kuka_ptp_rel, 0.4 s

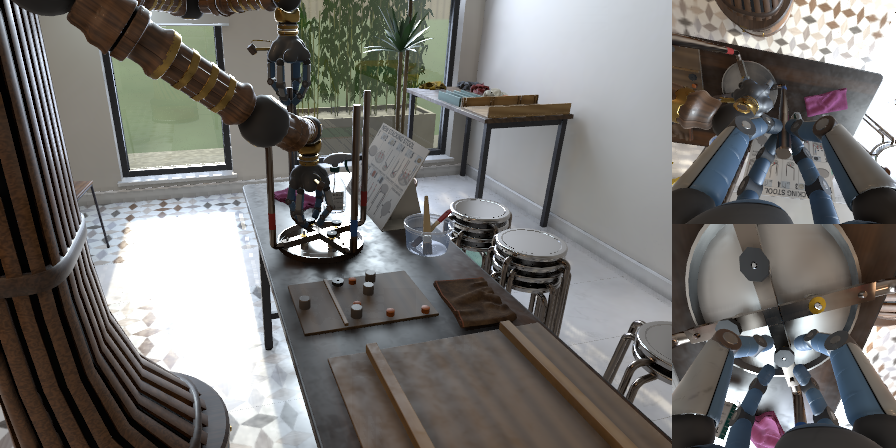R joints -9 52 -81 60 52 -78 -71, 607 216 67, 0 0 -100, -77 64 0, 48, tips 0 -34 179, 33 0 179, 0 34 179, -34 0 179. L joints 66 85 -89 122 86 -93 21, 571 314 424, 0 0 -100, -82 57 0, 14, tips 0 16 179, 17 0 179, 0 -17 180, -17 0 179. Torso joints 500. Base. Camera 301 -1199 685, 24 88 -40, 96 -26 1

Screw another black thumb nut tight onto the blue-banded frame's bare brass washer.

R: PTP_REL {A1 0.34, A2 3.04, A3 -5.97, A4 -0.10, A5 4.99, A6 2.82, A7 -40.63}
R: GRIP(48.0)
L: PTP_REL {A1 0.01, A2 -0.05, A3 -0.08, A4 0.00, A5 -0.09, A6 0.05, A7 -0.01}
L: GRIP(0.0)
SET_torso({t1 0.9})
